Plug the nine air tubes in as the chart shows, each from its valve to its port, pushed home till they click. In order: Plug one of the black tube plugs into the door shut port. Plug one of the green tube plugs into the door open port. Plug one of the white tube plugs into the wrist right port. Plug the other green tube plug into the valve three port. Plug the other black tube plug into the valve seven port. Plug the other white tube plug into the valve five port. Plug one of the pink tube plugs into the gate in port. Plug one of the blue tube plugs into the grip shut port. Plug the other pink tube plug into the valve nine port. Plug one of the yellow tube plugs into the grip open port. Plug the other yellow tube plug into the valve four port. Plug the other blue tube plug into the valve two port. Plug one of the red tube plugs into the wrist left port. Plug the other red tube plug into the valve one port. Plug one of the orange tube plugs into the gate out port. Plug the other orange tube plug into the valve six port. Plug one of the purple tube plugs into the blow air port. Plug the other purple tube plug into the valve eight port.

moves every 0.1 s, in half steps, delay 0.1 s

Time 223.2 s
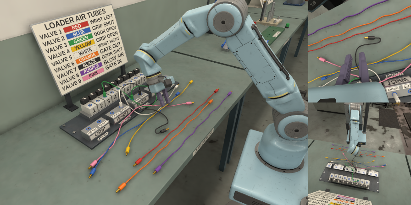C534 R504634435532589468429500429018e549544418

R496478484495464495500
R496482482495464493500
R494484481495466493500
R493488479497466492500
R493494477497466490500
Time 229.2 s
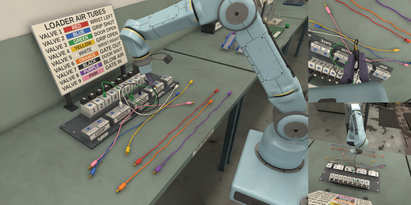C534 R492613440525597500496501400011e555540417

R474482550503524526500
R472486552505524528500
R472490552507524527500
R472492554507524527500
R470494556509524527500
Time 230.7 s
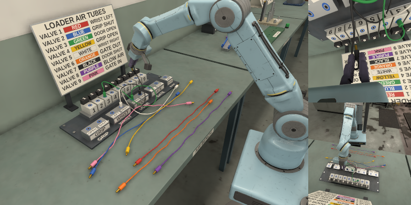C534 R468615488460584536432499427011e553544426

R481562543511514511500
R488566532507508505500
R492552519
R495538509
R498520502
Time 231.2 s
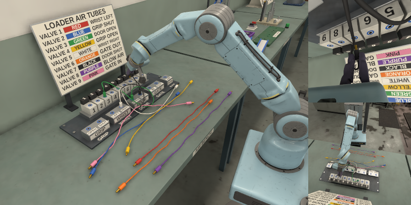C534 R464630497458578546425499434011e543553427

R500510500
hold
hold
hold
R500504502
R500510502498498502500
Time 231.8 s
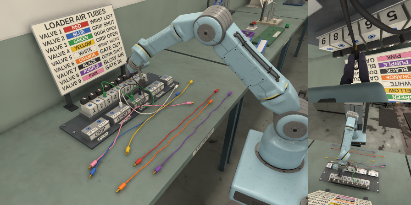C534 R464632497458578546425499434011e542554428

R500518502
R502520502
R500514498
hold
hold
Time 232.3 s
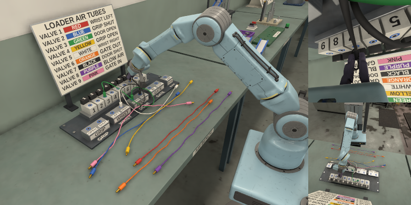C534 R464635498457578546426498433011e542555430

R500512500
R500520500
R500530500
R500534500
R500534500
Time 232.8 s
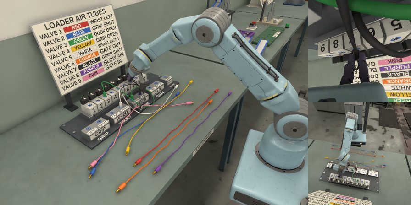C534 R464637498456577546426498433011e541556430

hold
hold
R500514500498500498500
R500506500500500498514
hold
hold
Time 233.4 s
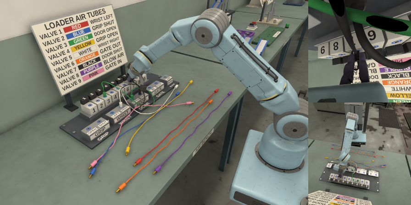C534 R464638497456577547426498433014e540556429

R500500502498500500500
R500500500
R502492496
R503480490
R510462483
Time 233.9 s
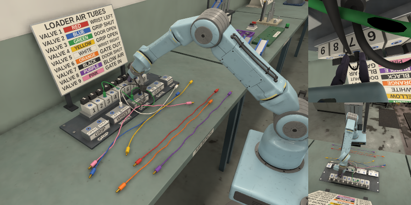C534 R464638497456577547426498433025e541556429

R516444480
R514428484498496498500
R509424491495490495500
R510434497491480491500
R512454499488472487500
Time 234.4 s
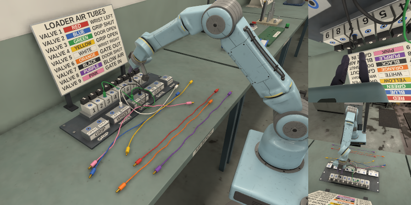C534 R467622493456578544428498431025e549547426

R518468502486470484500
R526474501486468484500
R532482502488470483500
R534490502490470483500
R532496502490468481500
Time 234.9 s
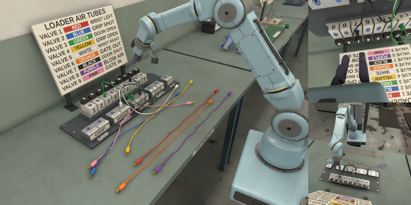C534 R473612493459589522450499414025e559545437

R535500504492470481500
R535502504494470481500
R532504502494470481500
R532508502493470479500
R531508504495470478500
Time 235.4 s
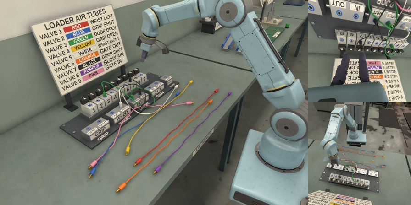C534 R482612494472596506476499403025e562547444

R531508502498468480500
R531510502500470480500
R531510502502470480500
R529510503502470480500
R529512503502470480500
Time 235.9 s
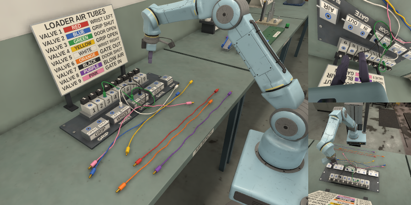C534 R491615495491600499506499400025e560550447

R529512505504470479500
R529512503506470479500
R529514503506470479500
R527514503508470481500
R527514503510470481500
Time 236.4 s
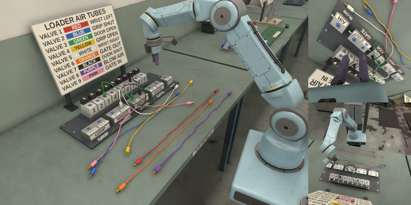C534 R499618496510599503534499406025e559551447

R527514503510470481500
R527516503510470483500
R529516503512470482500
R527516503512470482500
R525518503514470484500
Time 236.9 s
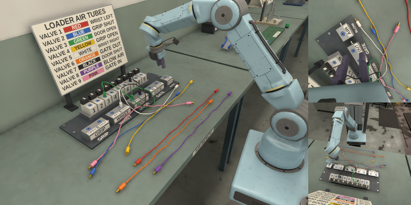C534 R507622497525595518560500420025e559549443

R527518503514470486500
R526518501514468486500
R525520503516470486500
R525520503517470488500
R526520501517470490500
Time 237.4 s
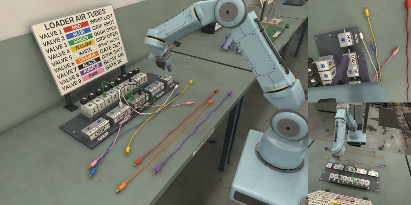C534 R514628498529587539580500441025e560545438

R526524501519470490500
R522524501519470492500
R523524503519470492500
R525526503519470494500
R521530504522470495500
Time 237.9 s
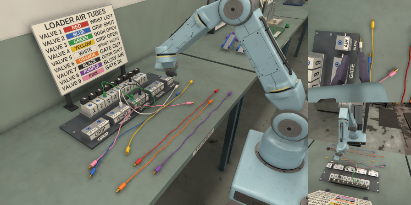C534 R520634498522576561594500466025e561541433

R521530504522470495500
R515532504518474496500
R511528505514478498500
R507526505510486499500
R502522504504492500500
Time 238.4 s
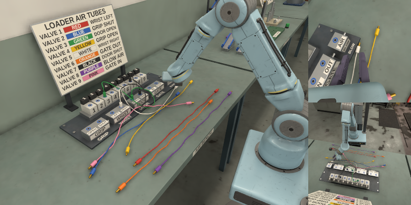C534 R525643499506564577600500492025e558542430

R500516504
hold
R500502502502500500500
hold
hold
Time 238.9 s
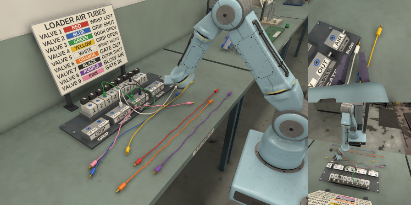C534 R526646500504562578600500495025e556544431

hold
R497500504501506506481
R493502509500512514500
R490502515502518520500
R490502517503522524500
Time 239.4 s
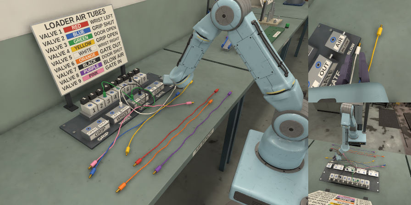C534 R525646501504562578599505491012e556545432

R490504517505524528500
R490504517507524527500
R488506516507524527500
R490506517509524527500
R490508517511524527500
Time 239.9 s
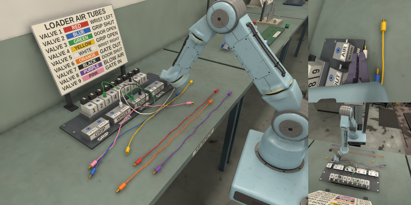C534 R522647506507559580590530470003e553548436

R488512516511522525500
R489516511508516517500
R495518509505510511500
R498516504505506505500
R500512502502502502500
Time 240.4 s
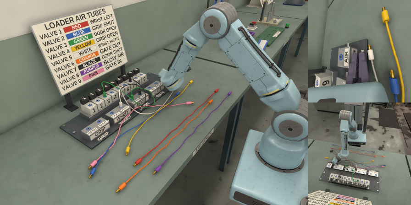C534 R520651509511555583576549458003e549554439

R502508498
R506506497
R507506495
R513508492
R517508490
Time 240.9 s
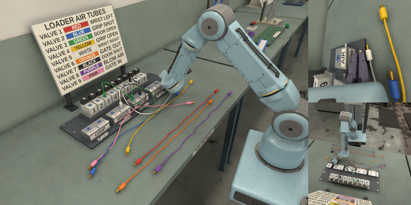C534 R520653509511554584575551458003e547555439

R521504489
R523502489
R521500489
R515492490498498496500
R509482491495496491523
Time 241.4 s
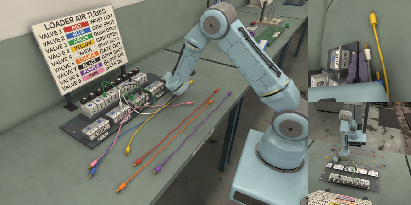C534 R525654507511554584575551458003e549553439

R505478491492492485500
R503480490487488479500
R505484487487486475500
R505486487489486473500
R506488485489486473500
